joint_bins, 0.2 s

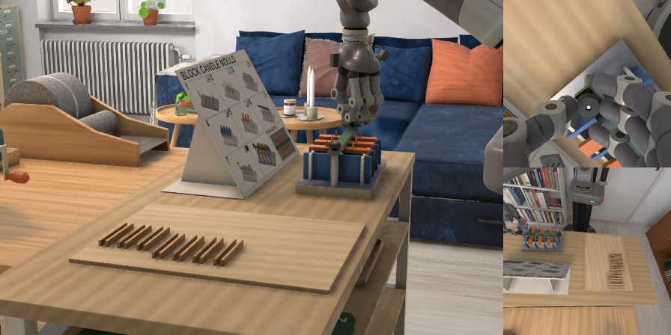R joints -10 54 -68 95 30 82 121, 541 -325 906, 0 0 -100, -82 57 0, 21, tips 0 -22 176, 30 14 177, 0 23 178, -30 14 176. Torso joints 696. Camera -26 1428 1264, 41 -87 -26, -90 -43 -1

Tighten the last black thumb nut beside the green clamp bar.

128 128 128 128 128 128 128 38 128 121 130 128 129 128 128 137 130 128 129 128 128
